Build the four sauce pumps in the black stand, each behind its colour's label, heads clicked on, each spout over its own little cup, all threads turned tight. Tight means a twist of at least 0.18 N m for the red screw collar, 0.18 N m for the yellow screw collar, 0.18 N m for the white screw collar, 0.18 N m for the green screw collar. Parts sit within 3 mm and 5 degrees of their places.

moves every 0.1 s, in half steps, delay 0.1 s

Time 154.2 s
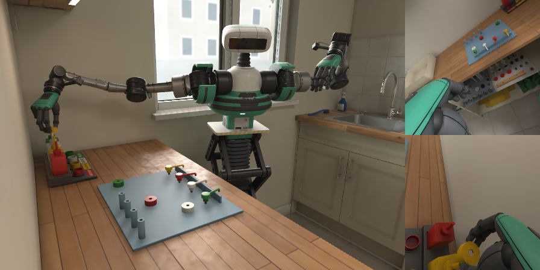C514 R351558504500600499491499400031t515524624i524570625m506570625r490543555l478542551e418528572 L619522537500600500575500566096t515512623i521394624m504394625r487393622l472396602e671517613

hold
hold
R505508506499502502500
R511518513498502503500
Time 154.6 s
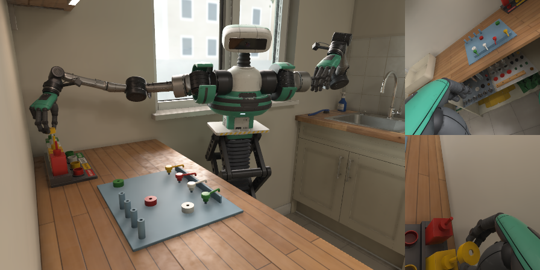C514 R350558504499600499491499400031t515524624i524570625m506570625r490543555l478542551e419528571 L619522537500600500575500566096t515512623i521394624m504394625r487393622l472396602e671517613

R509526509
R505528504
R500524500
R501518498
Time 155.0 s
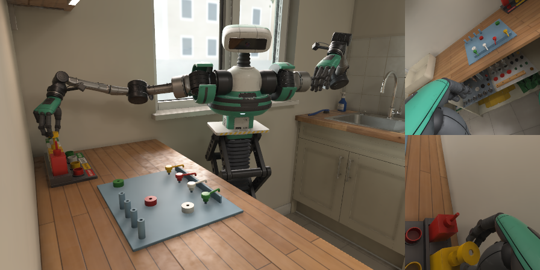C514 R352564506498600499490498400031t515524624i524570625m506570625r490543555l478542551e419532577 L619522537500600500575500566096t515512623i521394624m504394625r487393622l472396602e671517613

R501512498
R500510500
hold
hold
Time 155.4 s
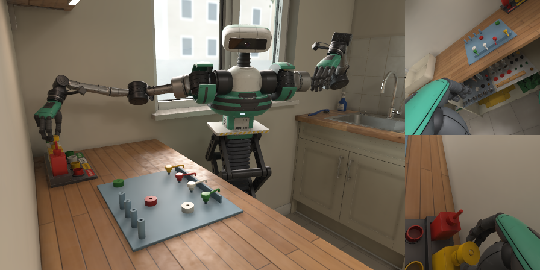C514 R352567506498600498490498400031t515524624i524570625m506570625r490543555l478542551e419533577 L619522536500600500575500566096t515512623i521394624m504394625r487393622l472396602e671517613

hold
R500514500
R500528500
R500530500
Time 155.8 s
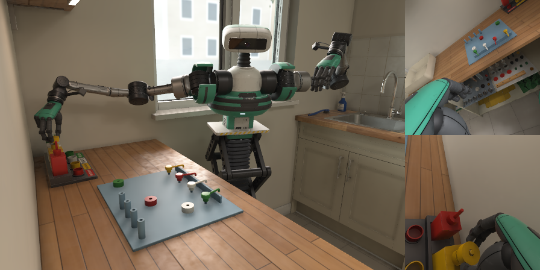C514 R352568506498600498490498400031t515524624i524570625m506570625r490543555l478542551e419534577 L619522537500600500575500566096t515512623i521394624m504394625r487393622l472396602e671517613

R500522500500506500500
R500512500500540500500
R499504502500576500500e511520563
R499504502498594499500e513522554
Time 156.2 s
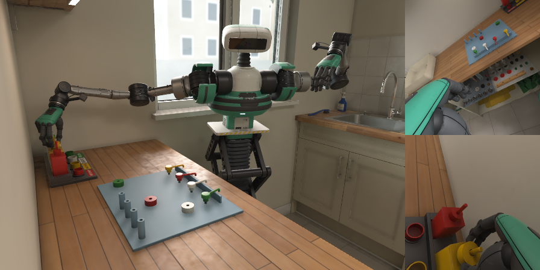C514 R352573505498600499478499402031t514524624i524570625m506570625r490543555l478542551e420536581 L619522537500600500575500566096t515512623i521394624m504394625r487393622l472396602e671517613

R498504499497598500500
R498504499499600502500
R498504499500604500500e495486486
R498504499500608500500
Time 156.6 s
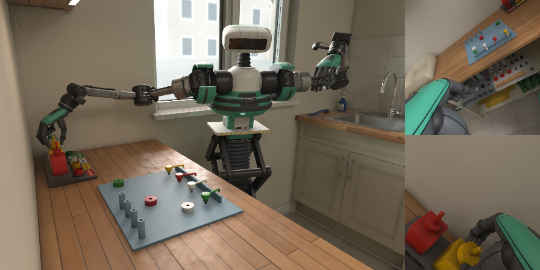C514 R352573506498600499420498440031t514524624i524570625m506570625r490543555l478542551e421537589 L619522537500600500575500566096t515512623i521394624m504394625r487393622l472396602e671517613

R498504499500610500500t503511498i499493499
R498504499500612500500
R498504499502614501500
R498502499502598501500
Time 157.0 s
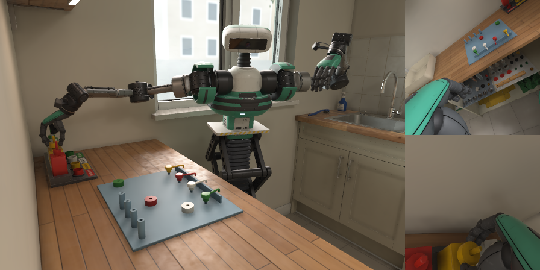C514 R352573505499600499401499516031t515524624i524570625m506570625r490543555l478542551e419532577 L619522537500600500575500566096t515512623i521394624m504394625r487393622l472396602e671517613

R498502499502554501500
R499502502
hold
R499502502
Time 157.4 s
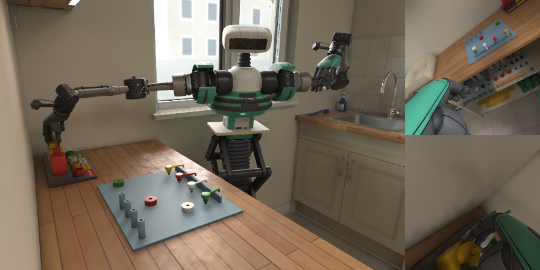C514 R352573505498600500418498557031t515524624i524570625m506570625r490543555l478542551e419527564 L619522536499600500575500566096t515512623i521394624m504394625r487393622l472396602e671517613

Rt501507499i499496499m500497499
Rt500501500i500499500m500499500
Rt500499500i500501500m500501500
R497502500500502500500t500499500i500502500m500502500
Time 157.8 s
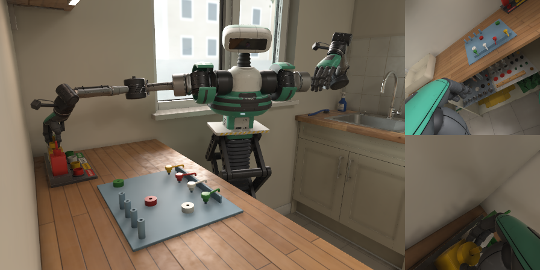C514 R352573505498600500418498557032t515523624i524570625m506570625r490543555l478542551e419527564 L619522537499600500575500566096t515512623i521394624m504394625r487393622l472396602e671517613

R497502500501484498500t500498500i500502500m500503500e499512514
R500500500500438497500t500498500i500503500m500503500
R500498503500400497500t500496500i500503500m500503500
R499496504498386499500t500497500i500503500r500499502l500499502e508544600
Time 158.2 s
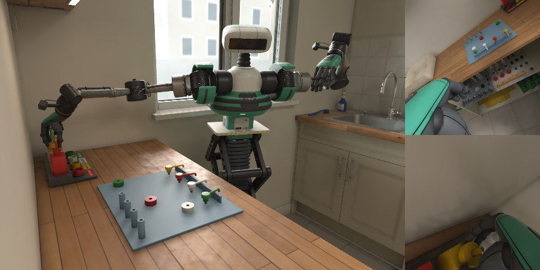C514 R352574505500600500405500531038t515520624i524573625m506574625r490543555l478542551e419530569 L619522536500600500575500566096t515512623i521394624m504394625r487393622l472396602e671517613

R500496503500384500500l500499504
R500498500499386502500m500501500r500499505l500499503
R498500499499390502500r500497505l501498503e505492544
R497498500497396500500r500498506l501498503e498468523
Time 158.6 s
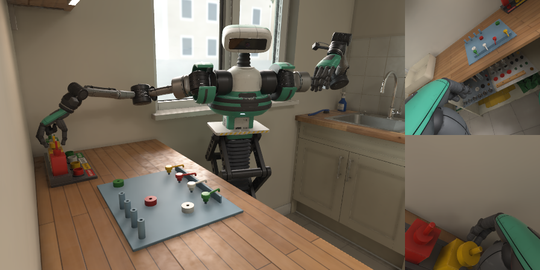C514 R352573506499600501414500448042t515518624i524576625m506575625r490542559l478540555e421536587 L619522537500600500575500566096t515512623i521394624m504394625r487393622l472396602e671517613

R499496502498404499500r500499505l501499503
R500494500498408499500
R498496499498410499500l500500502
R498500499499418502500r500500501
